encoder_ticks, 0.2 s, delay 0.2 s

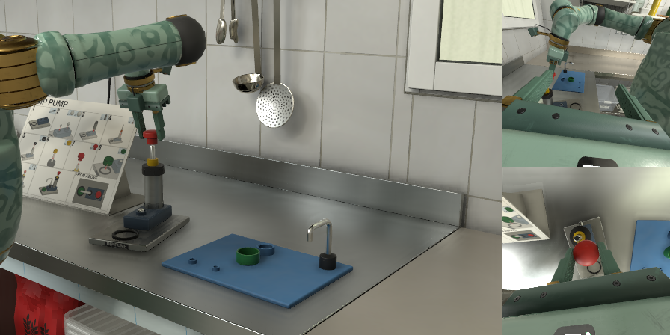R joints 102 24 -101 93 -123 87 35, 531 -79 241, 30 4 -95, 18 -98 1, 40. L joints 37 55 -30 109 -59 73 -95, 399 149 351, -5 -100 -7, -99 6 -12, 110. Torso joints 458. Base. Camera -638 -1153 546, 80 54 -24, 56 -83 1
3206,2318,893,3101,646,3038,2448,40,2465,2676,1712,3291,1373,2875,969,110,458,0,0,2048

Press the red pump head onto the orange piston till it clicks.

3194,2284,898,3059,651,3025,2431,31,2465,2677,1712,3290,1374,2876,968,110,458,0,0,2048
